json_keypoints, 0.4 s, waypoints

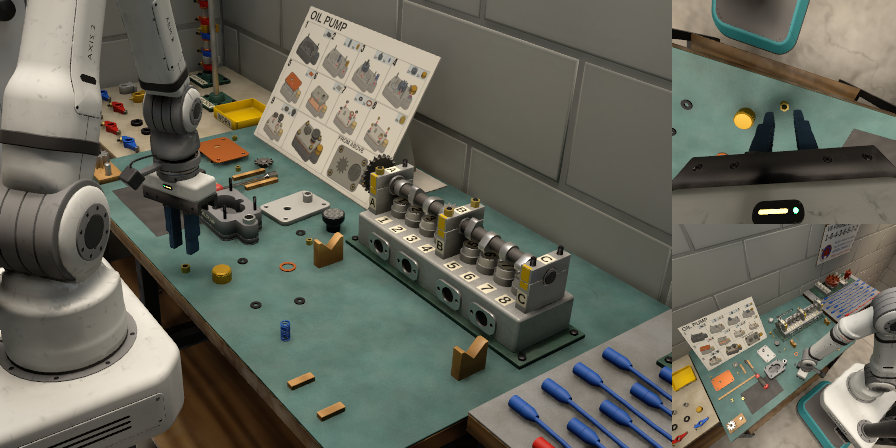R 306 201 53, 0 0 -100, -38 92 0, 24. Base. Camera -135 -857 709, 50 72 -48, 83 -56 1
{"arm": {"points": [306.4, 201.3, 172.9, 314.3, 180.6, 53.0, 297.5, 221.1, 52.9]}, "base": [0.0, 0.0, 0.000]}

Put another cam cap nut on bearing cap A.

{"arm": {"points": [304.2, 201.0, 140.5, 312.6, 180.6, 20.5, 295.5, 220.9, 20.5]}, "base": [0.1, 0.0, 0.000]}
